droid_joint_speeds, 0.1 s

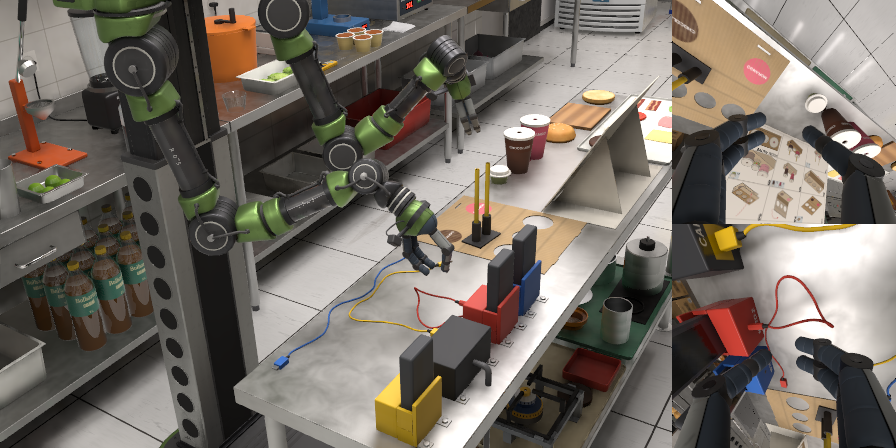R joints -32 8 105 -26 -61 -139, 573 37 112, 30 16 -94, -95 7 -30, 26, tips 0 -22 145, 12 21 147, -12 21 147. L joints 35 11 125 -45 -107 -114, 402 547 222, 22 22 -95, -52 85 8, 40, tips 0 29 145, 12 -28 146, -12 -28 147. Torso joints 705. Base. Camera 1258 -1198 965, -53 71 -47, 82 57 -7

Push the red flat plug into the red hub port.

[0.01, -0.01, 0.01, 0.01, 0.00, -0.01, 0.79, 0.000, 0.000, 0.000, 0.000, 0.000, 0.000, 0.000, 0.000, 0.000, -0.01, 0.00, 0.01, -0.01, -0.01, 0.00, 0.68, 0.000, 0.000, 0.000, 0.000, 0.000, 0.000, 0.000, 0.000, 0.000, 0.000, 0.014, 0.256, 0.01]
